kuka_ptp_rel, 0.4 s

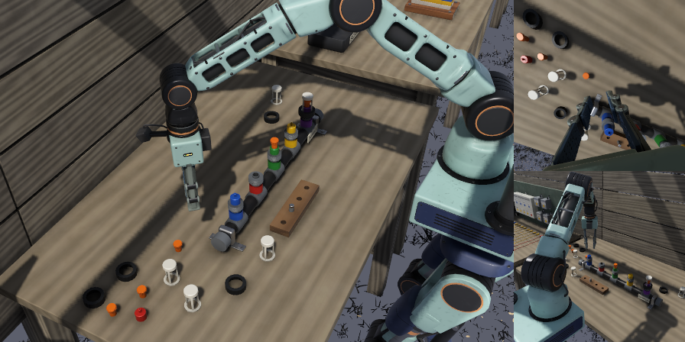R joints -26 49 17 71 -14 62 -1, 527 353 134, -1 -1 -100, 71 -71 0, 35. Torso joints 415. Base. Camera -97 1059 1004, 41 -64 -65, -85 -53 -1

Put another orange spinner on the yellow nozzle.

PTP_REL {A1 -4.79, A2 10.87, A3 -1.11, A4 -11.05, A5 -1.01, A6 -0.02, A7 2.13}
